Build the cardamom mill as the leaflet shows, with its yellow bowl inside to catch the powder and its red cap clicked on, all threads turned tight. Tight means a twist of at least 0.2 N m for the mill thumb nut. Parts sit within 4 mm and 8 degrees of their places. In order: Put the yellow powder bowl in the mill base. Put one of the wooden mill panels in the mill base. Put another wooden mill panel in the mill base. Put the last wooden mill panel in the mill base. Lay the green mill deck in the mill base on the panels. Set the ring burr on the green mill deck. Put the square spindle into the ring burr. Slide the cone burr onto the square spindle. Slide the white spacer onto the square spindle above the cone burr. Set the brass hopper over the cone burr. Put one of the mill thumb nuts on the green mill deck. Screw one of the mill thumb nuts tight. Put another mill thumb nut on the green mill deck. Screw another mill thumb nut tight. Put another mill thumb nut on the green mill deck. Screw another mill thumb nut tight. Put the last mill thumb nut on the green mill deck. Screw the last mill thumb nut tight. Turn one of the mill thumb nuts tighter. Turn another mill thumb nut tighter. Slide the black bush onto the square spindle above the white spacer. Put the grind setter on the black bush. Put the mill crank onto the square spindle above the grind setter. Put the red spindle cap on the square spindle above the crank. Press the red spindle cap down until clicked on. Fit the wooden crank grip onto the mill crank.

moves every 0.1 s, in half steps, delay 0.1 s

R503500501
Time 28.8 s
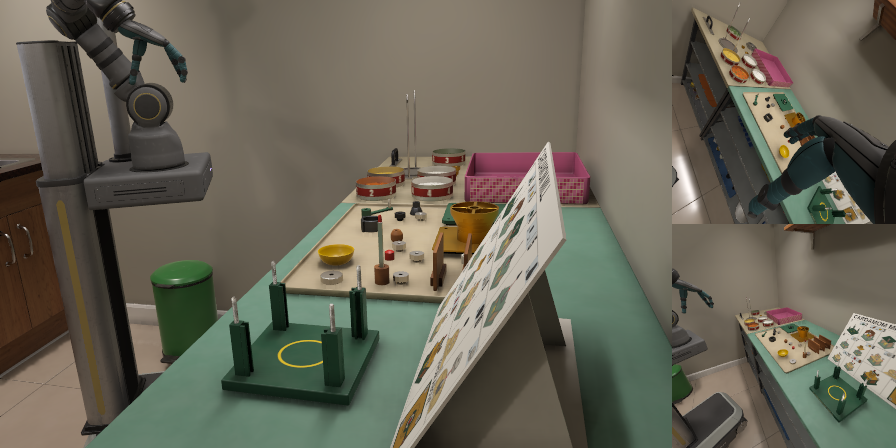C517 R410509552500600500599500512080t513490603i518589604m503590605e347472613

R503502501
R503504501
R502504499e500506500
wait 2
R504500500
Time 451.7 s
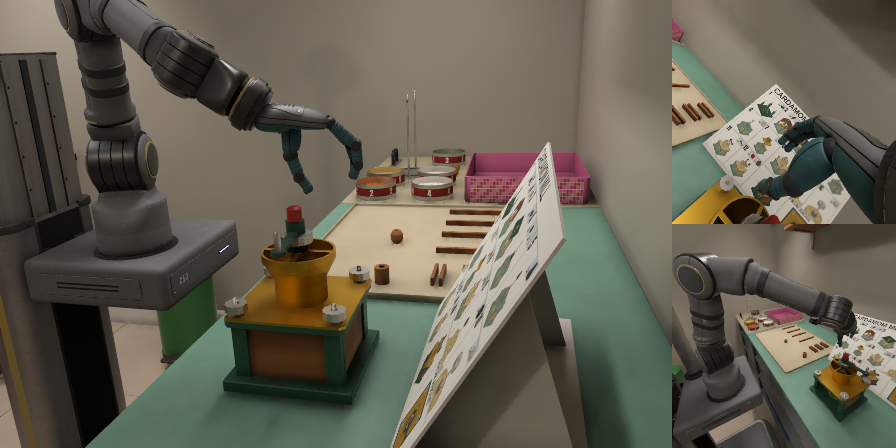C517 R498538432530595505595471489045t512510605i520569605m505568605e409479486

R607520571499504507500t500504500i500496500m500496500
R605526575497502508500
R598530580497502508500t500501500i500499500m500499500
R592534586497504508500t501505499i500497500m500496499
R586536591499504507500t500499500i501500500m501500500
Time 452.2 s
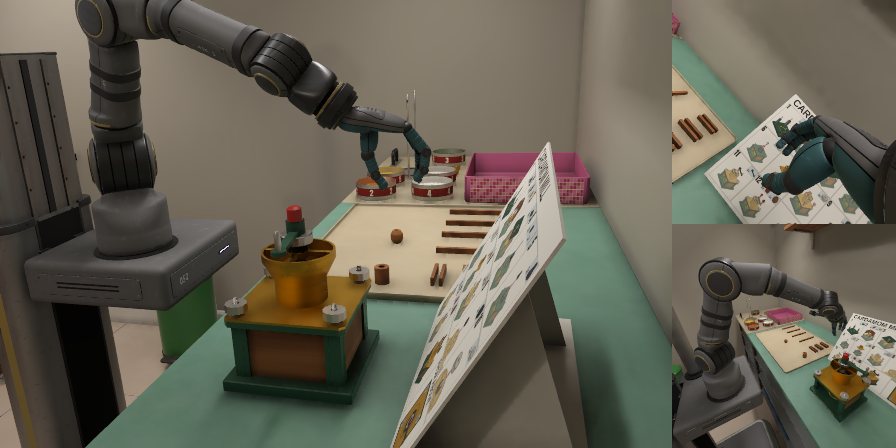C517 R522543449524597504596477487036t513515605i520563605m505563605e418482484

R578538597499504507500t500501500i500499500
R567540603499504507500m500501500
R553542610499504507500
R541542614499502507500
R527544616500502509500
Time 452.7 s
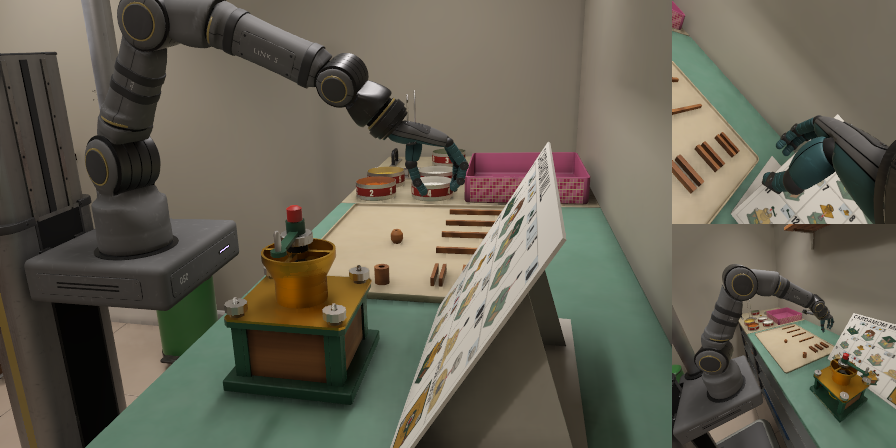C517 R538553473518598502597483484033t513516604i520562605m505562605e431484489

R517546619500502509500
R505546621500504509500
R494544622499504507500
R485544622499504507500
R478544621499502507500
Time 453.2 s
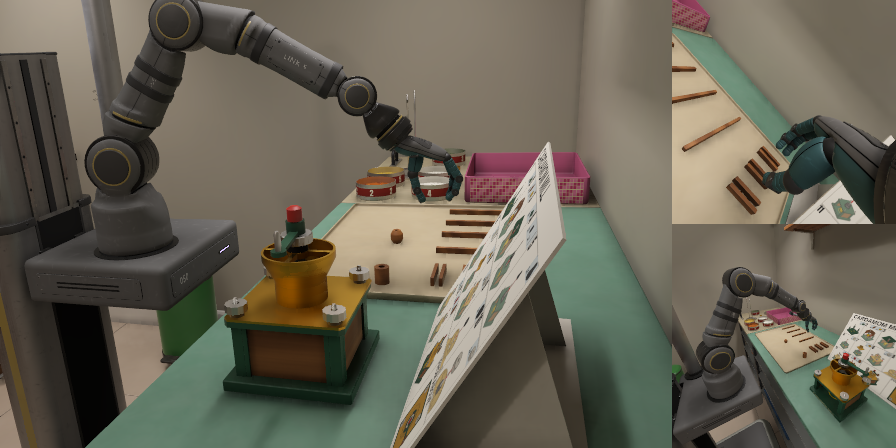C517 R540563500511599501598489482033t513516605i520562605m505562605e438486504

R472544619498502510500
R467546617498504510500
R463548615500504509500
R463550608499504507500
R465544596499502507500
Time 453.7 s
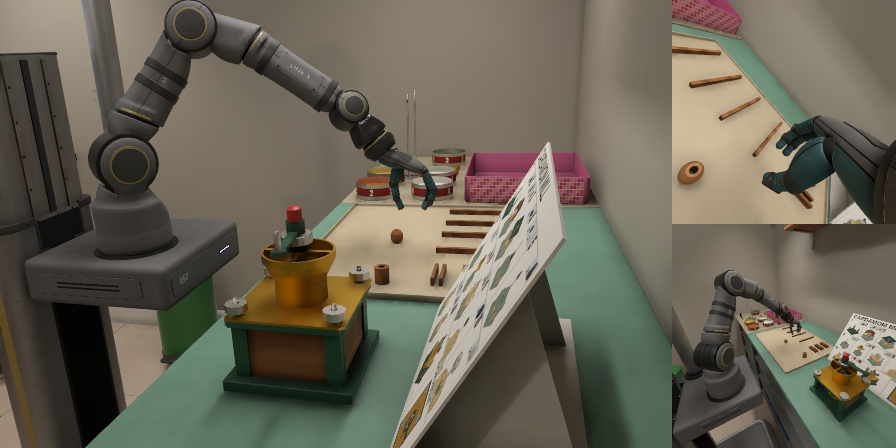C517 R532574527504600500598496479033t513516605i520562605m505562605e437488522

R472538579501502506500
R478530558
R485522537
R492512520499500503500
hold
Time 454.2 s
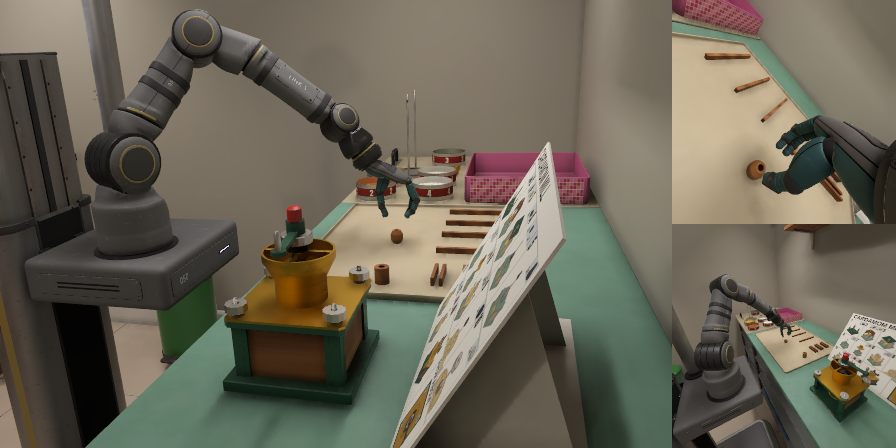C517 R527582542501600500598499478033t513516605i520562605m505562605e436492534

R500500500
hold
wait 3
R498498496
hold
hold
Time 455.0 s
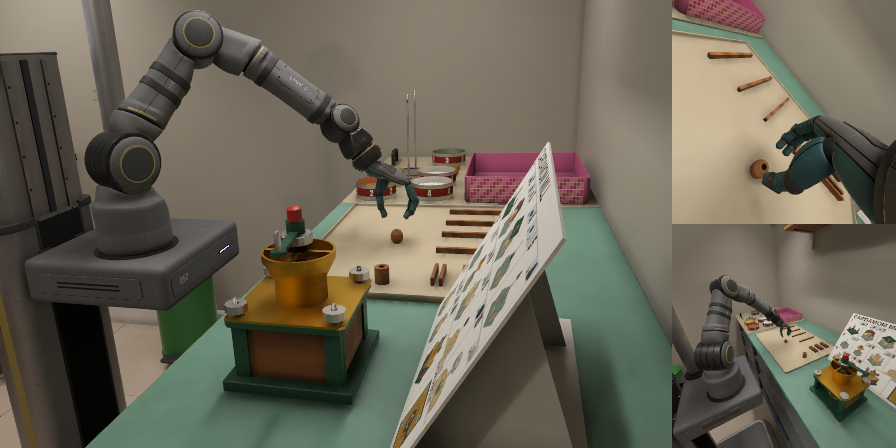C517 R526582543500600500598500478033t513516605i520562605m505562605e436492534

hold
R501512497
R503526496502500499500
R503540496
R503546496
R501542497
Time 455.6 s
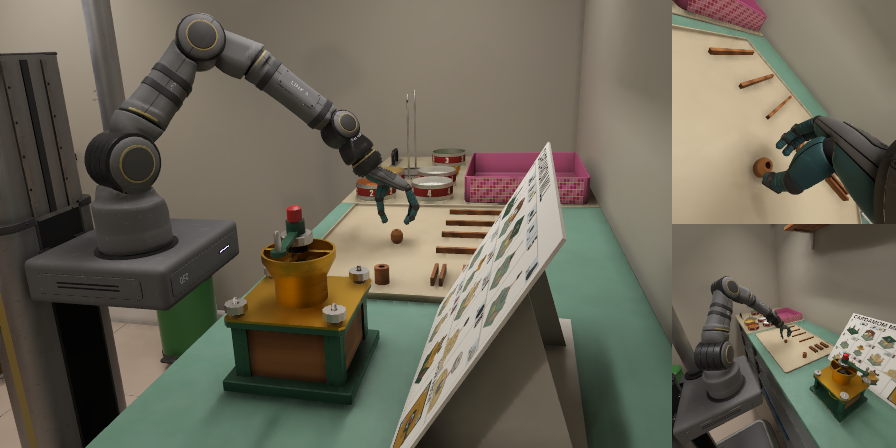C517 R527585542500600500598500478033t513516605i520562605m505562605e437494535

R501536497
R501522497
hold
hold
R499498498t500503500i500498500m500498500
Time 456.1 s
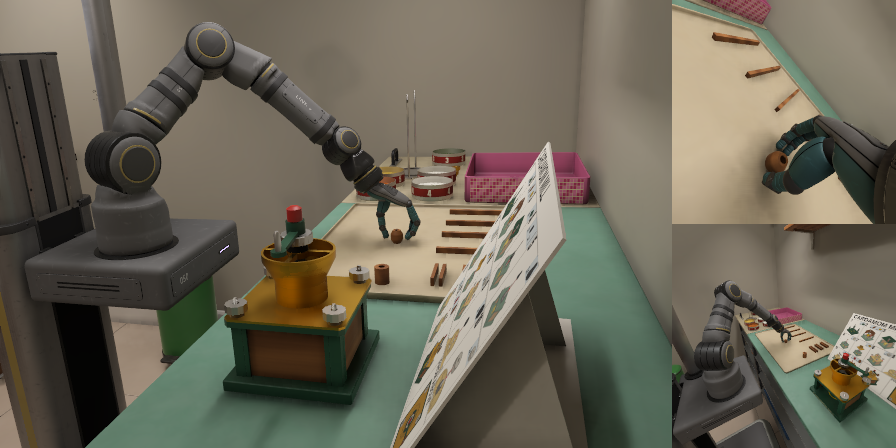C517 R527593542500600500598500478033t513516605i520562605m505562605e440497538

Rt500505500i500495500m500496500
Rt500505500
Rt500505500i500495500m500496500
Rt500504500i500495500m500496500
Rt500504500i500495500m500496500
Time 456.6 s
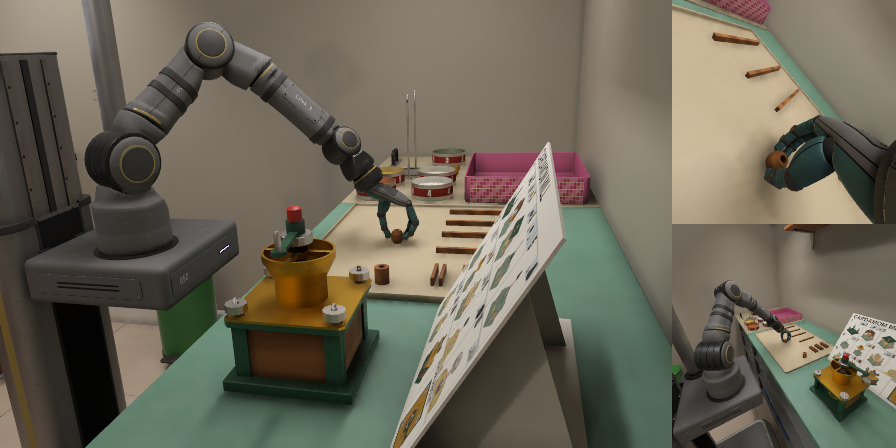C517 R527593542500600500598500478023t513522605i520557605m505558605e440497538

Rt500502500i500495500m500496500
Ri500499500m500501500
Rt500506498i500498499m500499499
Rt501511497i499497499m500497499
Rt501511496i499495498m500495498
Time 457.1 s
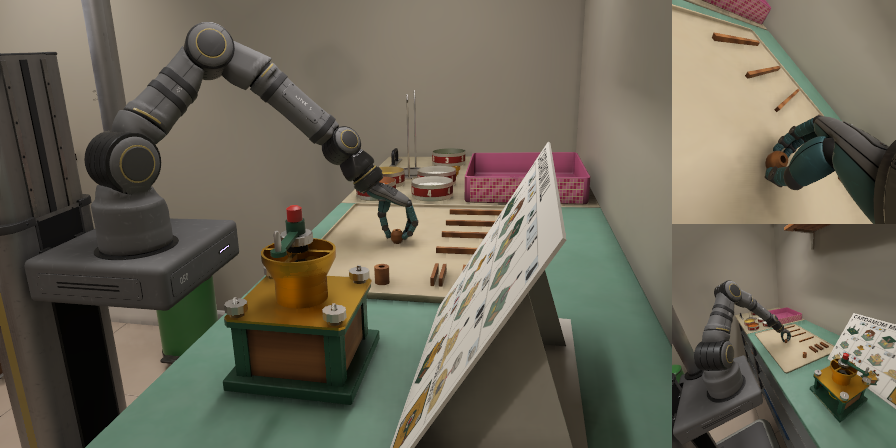C517 R527593542500600500598500478019t513523604i520554605m505556605e440497538

Rt501510497i499494498m500494498
hold
hold
R500486496t501510498
R499474489
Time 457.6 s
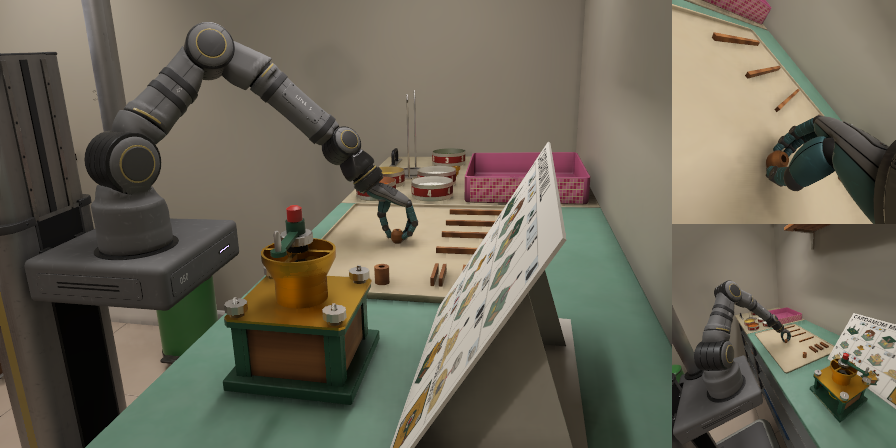C517 R527593542500600500598500478018t513524604i520554605m506555605e440497538

R499458476
R498448461
R496436439500502500500
R495428422
R493428405
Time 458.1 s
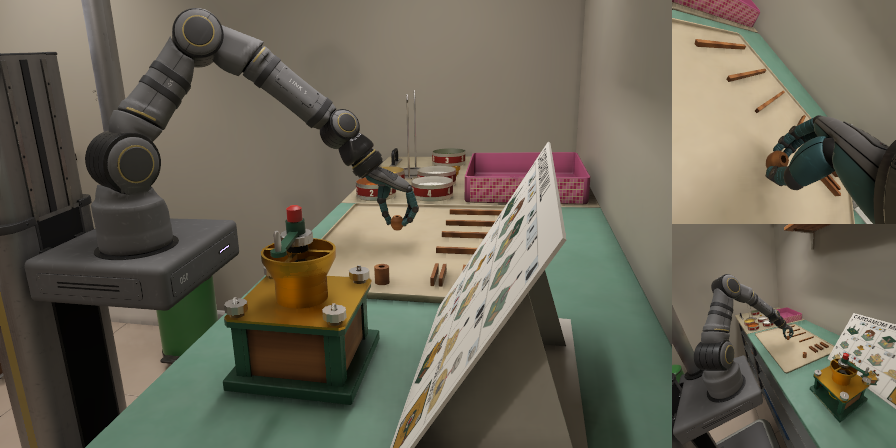C517 R526582534500600500597500478018t513524604i520554605m506555605e437491531

R490434391
R489440385
R487440381
R487442381500502500500
R483444381
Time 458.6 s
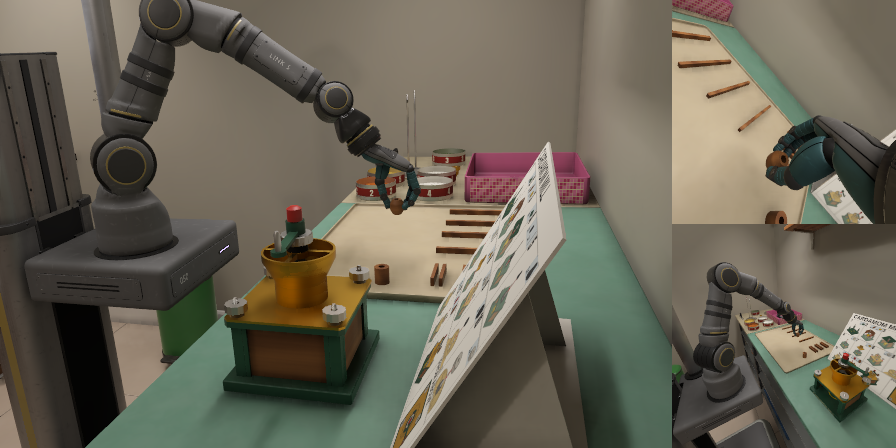C517 R524569512501600500597500477018t513524604i520554605m506555605e430482515

R481446382
R477446382
R474446381
R469448381
R466450383
